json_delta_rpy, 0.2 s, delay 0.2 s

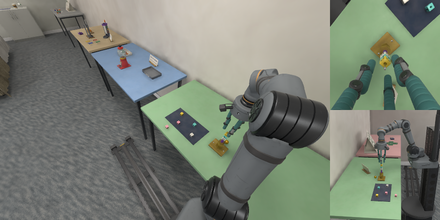R 482 207 192, 0 0 -100, 20 98 0, 39. Base. Camera 0 221 731, 51 45 -74, 66 -75 0

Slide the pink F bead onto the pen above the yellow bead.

{"arm": {"position": {"x": -9.2, "y": 37.5, "z": -11.1}, "rotation": {"roll": 1.2, "pitch": -4.9, "yaw": 4.5}}}
